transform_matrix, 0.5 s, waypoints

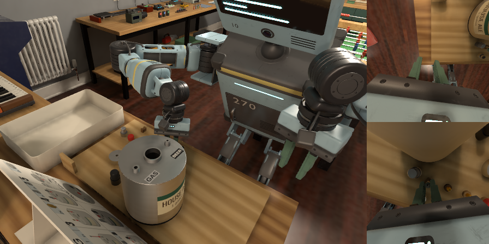R 434 -165 872, 23 13 -96, 51 -86 1, 14. L 477 184 1076, 0 0 -100, -27 -96 -1, 30. Base. Camera 889 169 1432, -67 -43 -61, -57 82 5
right matrix: 0.829 0.510 0.230 0.434 0.494 -0.860 0.129 -0.165 0.263 0.006 -0.965 0.872; gripper: 0.014
left matrix: 0.962 -0.272 0.002 0.477 -0.272 -0.962 0.005 0.184 0.001 -0.005 -1.000 1.076; gripper: 0.030
base: 0.000 0.000 0.000

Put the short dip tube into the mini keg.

right matrix: 0.900 0.358 0.249 0.470 0.348 -0.934 0.083 -0.157 0.262 0.012 -0.965 1.044; gripper: 0.000
left matrix: 0.962 -0.272 0.002 0.476 -0.272 -0.962 0.005 0.184 0.001 -0.005 -1.000 1.076
